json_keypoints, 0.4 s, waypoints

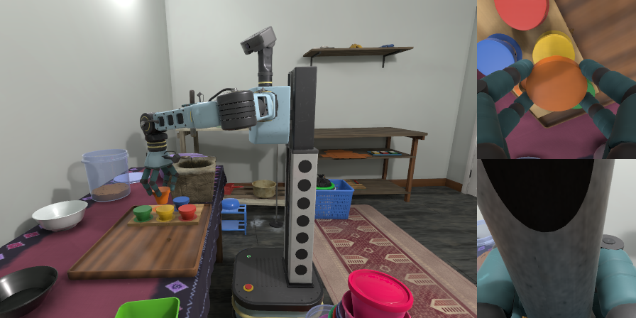R 523 -323 1077, 95 31 -5, 31 -95 0, 0, tips 19 12 115, 19 -17 84, -19 -20 80, -19 10 103. L 420 359 830, -1 0 -100, 45 89 0, 40, tips 19 28 130, 19 -29 131, -19 -30 131, -19 31 131. Base. Camera 118 1118 1106, 5 -97 -22, -100 -5 -2
{"right": {"points": [409.3, -359.9, 1083.2, 520.2, -313.5, 1077.4, 526.4, -332.5, 1077.4], "thumb": [18.6, 12.5, 114.5], "index": [18.6, -16.9, 83.8], "middle": [-18.6, -20.3, 80.3], "ring": [-18.6, 10.4, 102.9]}, "left": {"points": [420.1, 358.9, 950.4, 433.2, 386.3, 830.4, 405.9, 332.4, 830.4], "thumb": [19.4, 27.9, 130.3], "index": [18.6, -28.7, 130.6], "middle": [-18.6, -30.2, 131.0], "ring": [-18.6, 30.8, 131.0]}, "base": [0.0, 0.0, 0.000]}

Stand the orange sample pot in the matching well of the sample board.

{"right": {"points": [409.0, -358.9, 1088.2, 519.8, -312.5, 1079.3, 526.0, -331.6, 1079.4], "thumb": [18.6, 24.7, 104.2], "index": [18.6, -21.0, 84.7], "middle": [-18.6, -23.3, 84.3], "ring": [-18.6, 18.3, 91.5]}, "left": {"points": [455.6, 286.6, 930.9, 465.8, 306.8, 810.9, 445.1, 266.2, 811.0], "thumb": [19.1, 18.3, 128.1], "index": [18.6, -13.3, 126.5], "middle": [-18.6, -12.8, 126.7], "ring": [-18.6, 12.7, 126.5]}, "base": [0.1, 0.0, 0.000]}
